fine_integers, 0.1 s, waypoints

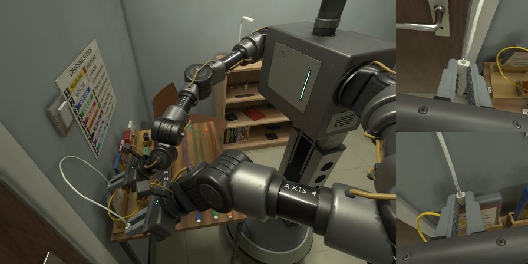R 772 56 187, 87 -13 -47, -14 -99 0, 11. L 697 266 270, 79 -14 -60, -27 -96 -12, 15. Base. Camera 596 525 728, -20 -75 -63, -96 29 -4
77248,5581,18724,26292,-1905,15723,1074,69683,26628,27011,27593,-4578,13958,1474,0,0,0

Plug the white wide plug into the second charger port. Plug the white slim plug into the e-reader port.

77433,5589,18524,26401,-1892,15529,0,69987,26715,26757,27607,-4646,13802,0,-2,0,14
